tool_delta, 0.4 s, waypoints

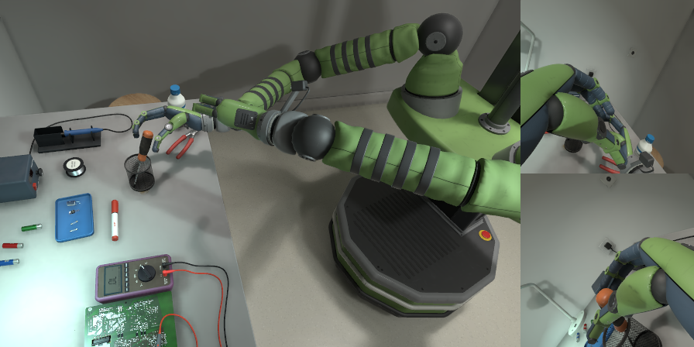R -226 702 684, -62 9 -78, -79 -9 61, 56, tips 15 5 146, 23 76 144, 6 76 144. L -32 545 642, -28 56 78, 95 26 15, 54, tips 15 -6 146, 23 -76 143, 6 -76 144. Camera 835, 6 76 64, 100 -8 0

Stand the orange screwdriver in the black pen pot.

R500499491500500500508t500496499i500503500m500504500 L500500500500500500501t500500500i500500500m500500500
